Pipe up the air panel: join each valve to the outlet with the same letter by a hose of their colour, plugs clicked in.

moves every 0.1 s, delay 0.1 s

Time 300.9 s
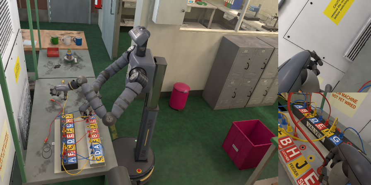C534 R442795583521595479429500430000t518535607i519554609m506544566r491541558l479540553e457759691 L392746573467592479594533493035t515487611i515418612m506456574r490460566l479461560e485753541

R499514503509500505500r499501499e487485495
R498516503509501505500e489486494
R498515503506501503500e494492496
Ri506476481r500501499l500501499e499499499
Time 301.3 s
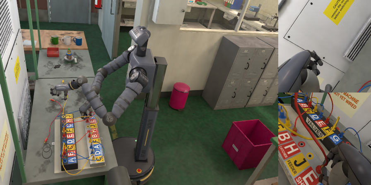C534 R441796584514598487428501430000t518535607i519554608m506544563r490542557l479541552e453754688 L392746573466592479594533493035t515487611i515418612m506456574r490460566l479461560e485753541

hold
hold
hold
hold
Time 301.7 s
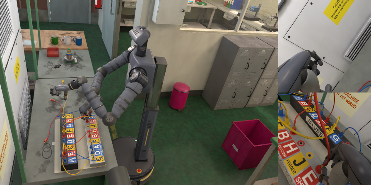C534 R441796584513598488428501430000t518535607i519554608m506544563r490542556l478541551e452752688 L392746573466592479594533493035t515487611i515418612m506456574r490460566l479461560e485753541

hold
hold
hold
hold
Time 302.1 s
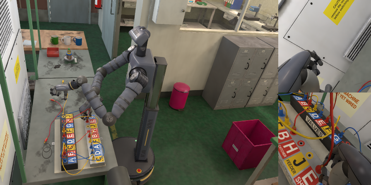C534 R441796584513598488428501430000t518535607i519554608m506544563r490542556l478541551e452752688 L392746573466592479594533493035t515487611i515418612m506456574r490460566l479461560e485753541

hold
hold
hold
hold
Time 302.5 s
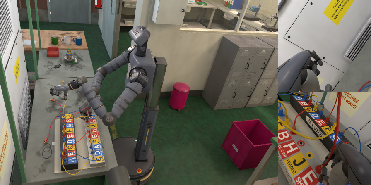C534 R441796584513598488428501430000t518535607i519554608m506544563r490542556l478541551e452752688 L392746573466592479594533493035t515487611i515418612m506456574r490460566l479461560e485753541

hold
hold
hold
hold
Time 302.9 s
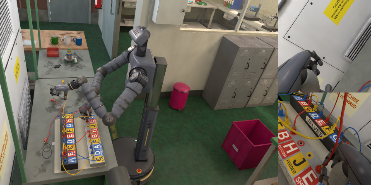C534 R441796584513598488428501430000t518535607i519554608m506544563r490542556l478541551e452752688 L392746573466592479594533493035t515487611i515418612m506456574r490460566l479461560e485753541

hold
hold
hold
hold
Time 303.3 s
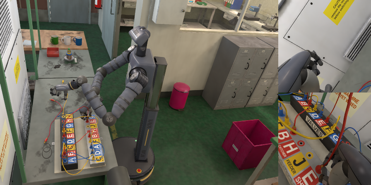C534 R441796584513598488428501430000t518535607i519554608m506544563r490542556l478541551e452752688 L392746573466592479594533493035t515487611i515418612m506456574r490460566l479461560e485753541

hold
hold
hold
hold
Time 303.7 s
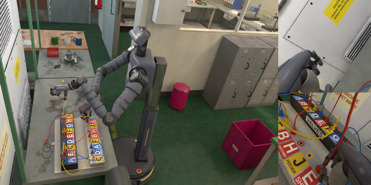C534 R441796584513598488428501430000t518535607i519554608m506544563r490542556l478541551e452752688 L392746573466592479594533493035t515487611i515418612m506456574r490460566l479461560e485753541

hold
hold
hold
hold
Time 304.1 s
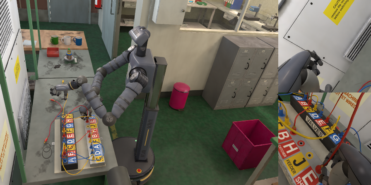C534 R441796584513598488428501430000t518535607i519554608m506544563r490542556l478541551e452752688 L392746573466592479594533493035t515487611i515418612m506456574r490460566l479461560e485753541

hold
hold
hold
hold
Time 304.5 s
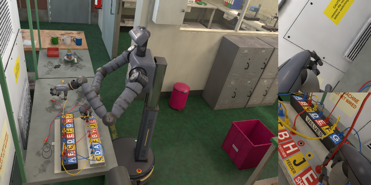C534 R441796584513598488428501430000t518535607i519554608m506544563r490542556l478541551e452752688 L392746573466592479594533493035t515487611i515418612m506456574r490460566l479461560e485753541

hold
hold
hold
hold
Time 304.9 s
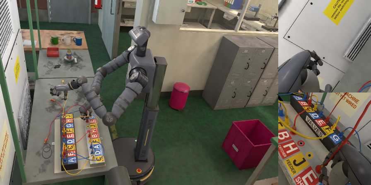C534 R441796584513598488428501430000t518535607i519554608m506544563r490542556l478541551e452752688 L392746573466592479594533493035t515487611i515418612m506456574r490460566l479461560e485753541

hold
hold
hold
hold
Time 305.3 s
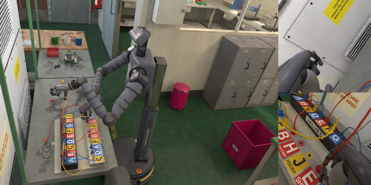C534 R441796584513598488428501430000t518535607i519554608m506544563r490542556l478541551e452752688 L392746573466592479594533493035t515487611i515418612m506456574r490460566l479461560e485753541

R502506501501500500500t504525483i506477482r500501500 L496503501499499500500t501495495i501505496
R503501500500499501500t502517491i503487490m500500502r500499502l500499501e497496501 L492505503498499499500
R503500499t500500498i500506497m500499508r500498507l501499503e494492501 L490506505497498499500i501504497
Rt499488499i498518499m500499509r500498508l501498507e495492500 L490506506497497499500t500496499i500503499
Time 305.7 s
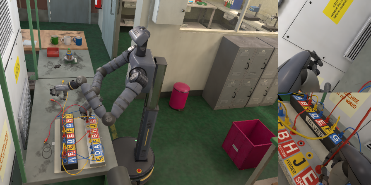C534 R441796584513598488428501430000t518536607i519554608m506544563r490542557l478541551e451752688 L391747574467592477595532493029t516483607i516423608m506456574r490460566l479461560e484753543

R501498500t499486499i497520500m500500507r500499506 L490507507497497499500t500498499
R499495502t499486501i498514501m500500504r500500504 L490507506497497499500t500493499i501508498m500500498r500500498l500499498
R495487506t499494500i499504500l500500502 L490508506496497498500t500499500i500502500m499500500r500500499l500499500
R490478511499500500500l500500502 L490508507496497498500t501494499i501507498m500500498r500499498l500500498
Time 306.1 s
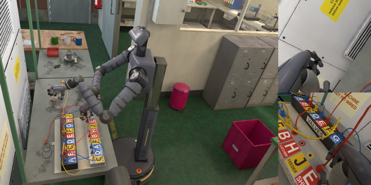C534 R442796584513598488429501430020t517523606i517573607m506543573r490540565l479539558e450749689 L386750576470591472595530496023t516479606i517427607m506456574r490460566l478461559e479753547

R486472518497498499500 L490508508496498498500t500502501i499498501m500500501r500500501l501500501
R483472524495496499500 L491509507496498498500
R481483530492493499500e493491542 L491508507496497499500i499496501
R480496535489491498500e500498549 L492509507496497499500
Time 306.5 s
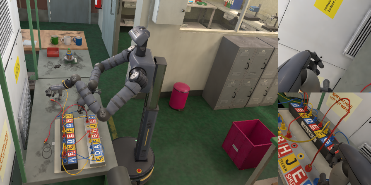C534 R436785591514598484431498428022t516521606i517573607m506543574r490540566l479539560e446745697 L382754578475590465597526498021t516478606i517428607m506456574r490460566l479461559e474753552

R479505538488490497500e509506549 L492510508496497498500
R480511538489490497500 L493510508496497498500
R481513538490491499500 L494509507496497498500
R483513539490493500500 L495510506497497498500
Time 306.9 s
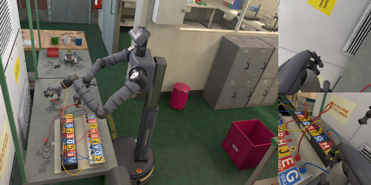C534 R426785606521593471442488419022t516521606i517573607m506543574r490540566l479539560e447746718 L378758581479589459597523501023t516479607i516427607m506456574r490460566l479461560e471753557

R484513540492495501500 L495510506497497498500
R486513540493496503500 L496510507496498498500
R488512540495499505500 L496510507496498498500
R490511541497502506500 L497511507496498497500
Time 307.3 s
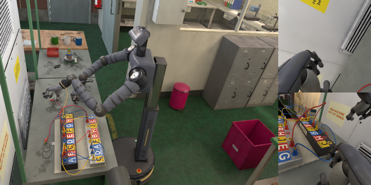C534 R418791623523589461449477417022t516521606i517573607m506543574r490540566l479539560e452746733 L376762584484587453598520504023t516479607i516427607m506456574r490460566l479461560e468752562

R492510542499505509500 L498511507496497497500
R494511542501508510500 L499511507496497498500
R496509540503510511500 L500510506496498498500
R497508536505512511500 L501510506497498498500
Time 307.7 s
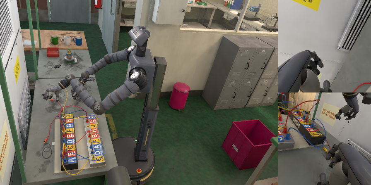C534 R412796643505591458445468423022t516521606i517573607m506543574r490540566l479539560e464747751 L375767587491584447599515507023t516479607i516427607m506456574r490460566l479461560e465752568

R497506532506513510500 L501511506497498497500
R497505529506512509500 L501510506497498497500
R498503518504507506500 L501506504
R499501506 L500502501499499500500
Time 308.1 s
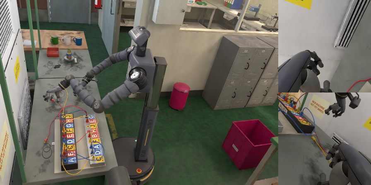C534 R410798656487593465438464430022t516521606i517573607m506543574r490540566l479539560e473750757 L375771589495582444599512509023t516479607i516427607m506456574r490460566l479461560e464752571

hold
hold
hold
hold
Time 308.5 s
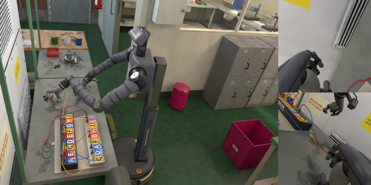C534 R409799657484593466438464431022t516521606i517573607m506543574r490540566l479539560e474751757 L375772589496582443599512510023t516479607i516427607m506456574r490460566l479461560e464753572

hold
R501500499 L501500500
hold
R500500500500501500500
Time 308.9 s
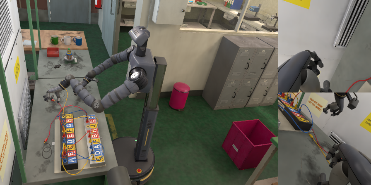C534 R409799657484593466438464431022t516521606i517573607m506543574r490540566l479539560e474751757 L375772589496582443599512510023t516479607i516427607m506456574r490460566l479461560e464753572

R500500500
hold
R499501506502503502500 L501502501499500499500
R498503517505508506500 L502507504498499498500
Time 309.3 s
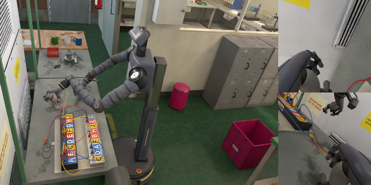C534 R410799657484593466437464431022t516521606i517573607m506543574r490540566l479539560e475752757 L375772589496582443599512510023t516479607i516427607m506456574r490460566l479461560e464753572

R498504525508512508500 L503510506497498498500
R497503527509513508500 L504510507496498497500
R495502526510514507500 L504511507496498497500
R494502524510514506500 L504511506497498497500
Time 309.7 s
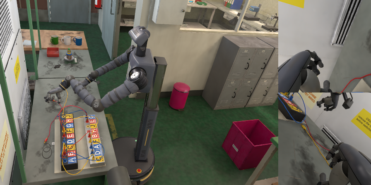C534 R407800667470593479431464438022t516521606i517573607m506543574r490540566l479539560e485758758 L377775591500580439599509512023t516479607i516427607m506456574r490460566l479461560e463753575

R494503524510514506500 L505512505497497497500
R493502524511513505500 L506512506496498497500
R491501524512513504500 L507511507496498497500
R489501524512513503500e498507492 L507510506497498497500
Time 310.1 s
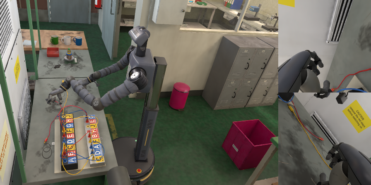C534 R403801680458591503421466449022t516521606i517573607m506543574r490540566l479539560e492765754 L379781594507576435599504515023t516479607i516427607m506456574r490460566l479461560e463754580

R488502523512513502500e494505491 L507511505497498497500
R486501524513512501500 L507512505497498497500
R484501524513511500500 L507511505497499497500
R482501525513511499500 L508511505498499497500
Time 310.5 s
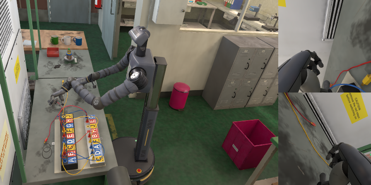C534 R397801690458587525414470458022t516521606i517573607m506543574r490540566l479539560e490766751 L382785597512573432598501518023t516479607i516427607m506456574r490460566l479461560e463755583

R479500525513511498500 L508511505498498497500
R476500525513510496500 L508511505497498497500
R473500525513509495500 L507511505498499497500
R471499526513509494500 L507511504498499497500
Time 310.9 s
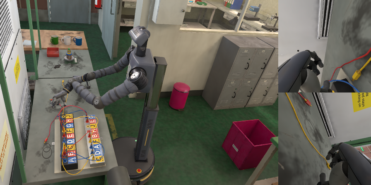C534 R388801702466581548408480467022t516521606i517573607m506543574r490540566l479539560e483766745 L385790599517569430598497520023t516479607i516427607m506456574r490460566l479461560e463756587

R469499526512508493500 L508511503498499497500
R467499526511506492500 L508511503498499497500
R465499526511505492500 L508511504498499498500
R464498525510505492500 L507512504498499498500
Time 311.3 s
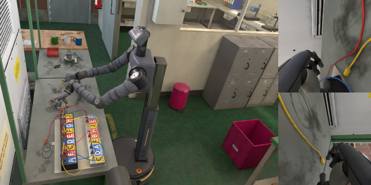C534 R374801713480573566403495476022t516521606i517573607m506543574r490540566l479539560e470763738 L389795601521567429597493522023t516479607i516427607m506456574r490460566l479461560e464757589

R468498521508504492500 L506511503498499497500
R475499516506502493500 L505507502
R484499510503501496500 L503504501500500499500
R494499504501500499500
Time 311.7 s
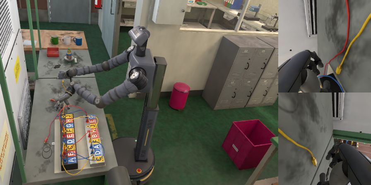C534 R360800723493565576402510483022t516521606i517573607m506543574r490540566l479539560e458756728 L391799602524564427597490523023t516479607i516427607m506456574r490460566l479461560e465758592

L501500501
R501500500
hold
R500506500t501505500i500495500 L500506499t501495499i501505500
